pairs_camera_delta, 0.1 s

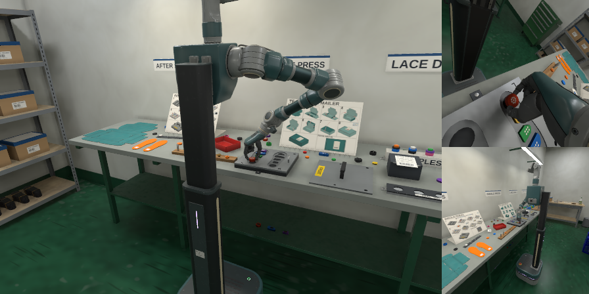R 161 54 1393, 5 93 36, -100 5 -1, 16, tips 15 26 124, 16 69 125, 6 45 63, -10 42 56, -22 41 51. Base. Camera 603, -4 -93 -35

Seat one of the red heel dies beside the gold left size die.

position x=+2 y=+3 z=+2 grip=-15 thumb thumb_x=+1 thumb_y=+15 thumb_z=-4 index index_x=+2 index_y=-15 index_z=-4 middle middle_x=+0 middle_y=+0 middle_z=+0 ring ring_x=+0 ring_y=+0 ring_z=+0 little little_x=+1 little_y=-1 little_z=+0 | base forward=+0 left=+0 turn_left=+0.0
